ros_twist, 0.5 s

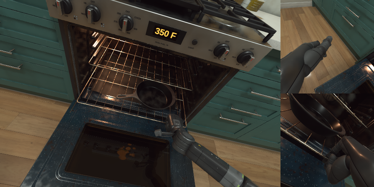R 543 -471 63, 29 -19 -94, 80 -49 34, 0, tips 21 44 80, 17 48 125, 6 44 74, -10 40 66, -22 38 60. L 529 228 285, 39 -57 -73, -69 -70 18, 0, tips 65 -96 80, 23 -81 105, 5 -84 111, -13 -79 106, -32 -68 91. Base. Head -28 22. Camera 319 -44 695, 54 -43 -73, -41 -89 22

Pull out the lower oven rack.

right_twist: {linear: {x: -0.007, y: 0.006, z: 0.096}, angular: {x: -0.14, y: -0.22, z: 0.01}}
right_gripper: {position: 0.000}
right_thumb: {thumb_x: 0.000, thumb_y: 0.000, thumb_z: 0.000}
right_index: {index_x: 0.000, index_y: -0.003, index_z: -0.002}
right_middle: {middle_x: 0.000, middle_y: 0.000, middle_z: 0.000}
right_ring: {ring_x: 0.000, ring_y: 0.000, ring_z: 0.000}
right_little: {little_x: 0.000, little_y: 0.000, little_z: 0.000}
left_twist: {linear: {x: 0.000, y: 0.000, z: 0.000}, angular: {x: 0.00, y: 0.00, z: 0.00}}
left_gripper: {position: 0.000}
left_thumb: {thumb_x: 0.000, thumb_y: 0.000, thumb_z: 0.000}
left_index: {index_x: 0.000, index_y: 0.000, index_z: 0.000}
left_middle: {middle_x: 0.000, middle_y: 0.000, middle_z: 0.000}
left_ring: {ring_x: 0.000, ring_y: 0.000, ring_z: 0.000}
left_little: {little_x: 0.000, little_y: 0.000, little_z: 0.000}
cmd_vel: {linear: {x: 0.000, y: 0.000}, angular: {z: 0.000}}
head: {pan: 0.00, tilt: 0.00}
